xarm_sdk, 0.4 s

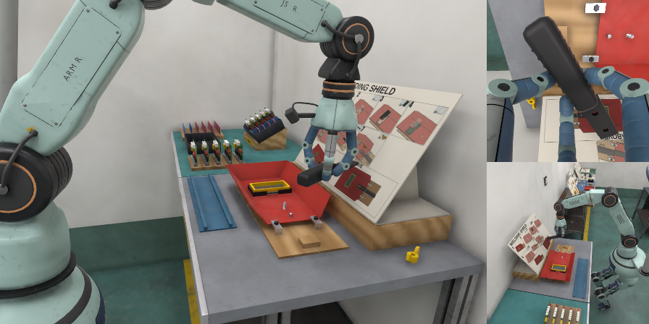R 485 -145 170, -1 4 -100, 72 69 2, 32, tips 0 -23 146, 26 14 147, -18 8 145. Base. Camera 29 -589 390, 48 82 -32, 87 -50 1
arm.set_servo_cartesian([485.3, -144.9, 169.7, 178.9, -2.1, 133.9])
arm.set_gripper_position(193)
arm.move_thumb(0.0, -23.0, 146.2)
arm.move_index(25.8, 14.4, 147.4)
arm.move_middle(-18.0, 8.5, 145.4)
base.move(0.0, 0.0, 0.0)

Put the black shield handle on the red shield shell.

arm.set_servo_cartesian([490.0, -124.0, 147.5, 178.7, -2.7, 175.5])
arm.set_gripper_position(107)
arm.move_thumb(0.0, -19.2, 144.7)
arm.move_index(8.8, 4.7, 140.5)
arm.move_middle(-9.6, 10.4, 142.9)
base.move(0.0, 0.1, 0.0)
